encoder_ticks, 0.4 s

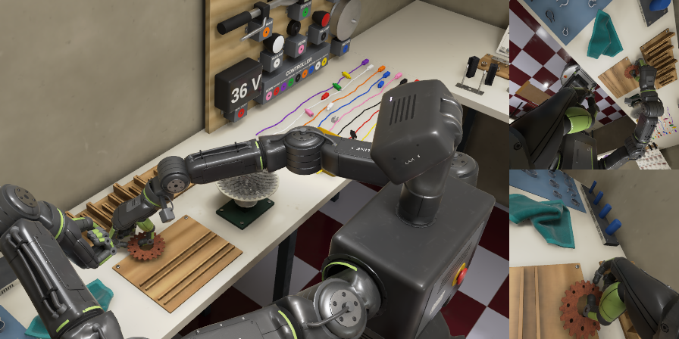R joints 81 -8 -94 45 81 -45 8, 595 154 18, -1 0 -100, 67 74 -1, 12, tips 18 27 108, 20 63 108, 6 44 64, -10 42 57, -21 40 52. L joints 124 71 -105 81 141 -103 114, 420 320 323, -3 -98 -20, 12 -21 97, 0, tips 32 -78 94, 29 -110 121, 5 -40 64, -10 -37 59, -22 -38 55. Torso joints 372. Base. Camera -210 768 1067, 47 -62 -63, -77 -64 5
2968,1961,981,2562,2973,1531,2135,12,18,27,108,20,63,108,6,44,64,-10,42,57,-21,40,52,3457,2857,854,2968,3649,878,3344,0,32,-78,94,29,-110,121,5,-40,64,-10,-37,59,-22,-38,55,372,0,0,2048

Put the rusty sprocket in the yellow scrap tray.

3069,1989,998,2626,3021,1459,2167,0,18,34,103,19,55,104,6,44,65,-10,41,57,-21,41,52,3462,2857,847,2970,3651,880,3342,0,32,-78,94,29,-109,122,5,-40,64,-10,-38,59,-22,-37,55,372,0,0,2048
